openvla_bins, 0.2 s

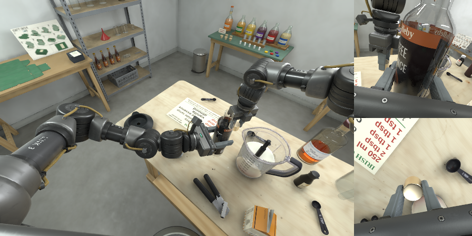R 281 35 729, 0 66 75, 97 -18 17, 34. L 179 66 572, 95 -10 30, 28 72 -63, 56. Base. Head 5 49. Camera 692, 0 -66 -75

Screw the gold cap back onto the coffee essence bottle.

119 101 96 127 87 83 62 137 123 133 127 127 128 111 128 128 128 128 128
